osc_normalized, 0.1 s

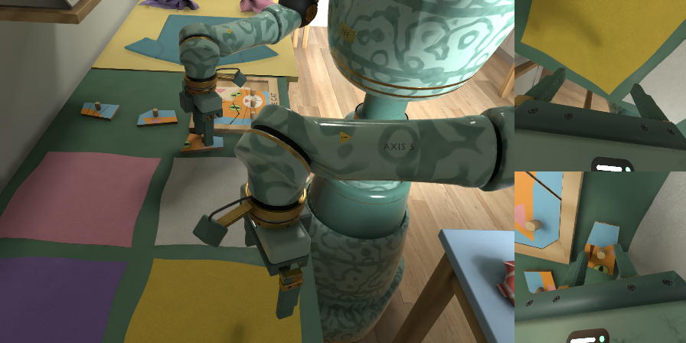R 417 -90 789, -1 -1 -100, -17 99 -1, 44. L 438 351 864, -1 0 -100, 0 -100 0, 110. Base. Camera 581 631 1307, -30 -70 -65, -94 35 5

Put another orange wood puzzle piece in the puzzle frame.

[-0.001, 0.005, -0.007, 0.000, 0.000, 0.000, 0.20, 0.000, 0.000, 0.000, 0.000, 0.000, 0.000, -1.00, 0.000, 0.000, 0.000]
